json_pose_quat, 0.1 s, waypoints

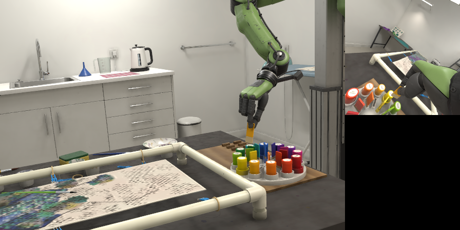R 304 -596 168, 9 -22 -97, 46 -86 23, 0, tips 15 40 125, 16 54 126, 7 45 66, -10 42 58. Base. Camera 1370 -1036 450, -96 18 -21, 20 98 -7
{"arm": {"position": [0.304, -0.596, 0.168], "rotation": [0.117, 0.963, 0.242, 0.017], "gripper": 0.000, "thumb": [0.015, 0.040, 0.125], "index": [0.016, 0.054, 0.126], "middle": [0.007, 0.045, 0.066], "ring": [-0.010, 0.042, 0.058]}, "base": [0.000, 0.000, 0.000]}

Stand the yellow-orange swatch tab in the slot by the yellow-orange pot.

{"arm": {"position": [0.294, -0.584, 0.170], "rotation": [0.129, 0.978, 0.164, 0.023], "thumb": [0.017, 0.047, 0.122], "index": [0.017, 0.046, 0.123], "ring": [-0.010, 0.041, 0.059]}, "base": [0.000, 0.000, -0.001]}
